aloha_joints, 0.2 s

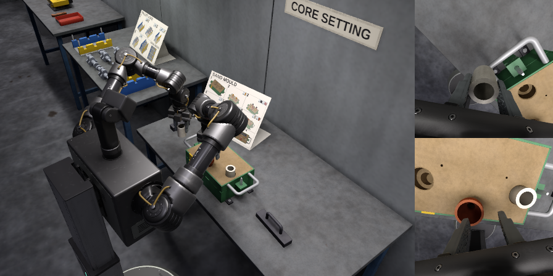R joints 120 -5 -113 93 -67 27 -12, 492 0 190, 3 -7 -100, 30 -95 7, 50. L joints 119 32 -119 108 -71 19 16, 510 252 178, 0 0 -100, 54 -84 0, 43. Torso joints 736. Base. Camera -273 -902 1269, 49 59 -64, 77 -64 -1
[2.078, 0.554, -2.072, 1.885, -1.236, 0.339, 0.283, 0.39, 2.086, -0.082, -1.981, 1.620, -1.171, 0.472, -0.202, 0.46, 0.736, 0.000, 0.000, 0.000]

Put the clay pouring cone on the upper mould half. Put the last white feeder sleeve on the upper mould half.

[2.047, 0.406, -2.015, 1.773, -1.248, 0.378, 0.517, 0.27, 2.125, -0.016, -2.034, 1.758, -1.177, 0.408, -0.323, 0.28, 0.736, 0.000, 0.000, 0.000]
